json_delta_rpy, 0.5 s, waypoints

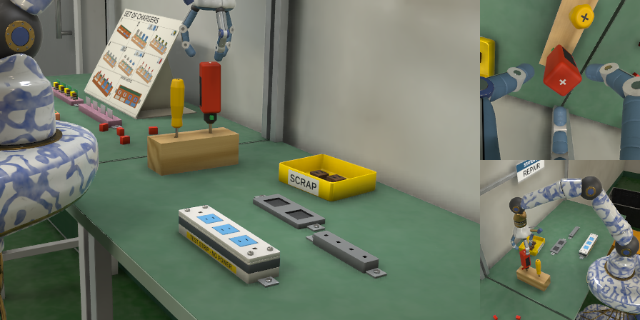R 569 -26 251, -3 2 -100, 52 86 0, 66, tips 0 -41 147, 35 21 147, -35 21 147. Base. Camera -674 -937 467, 80 53 -28, 56 -83 3

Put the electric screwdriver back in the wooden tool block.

{"done": true}
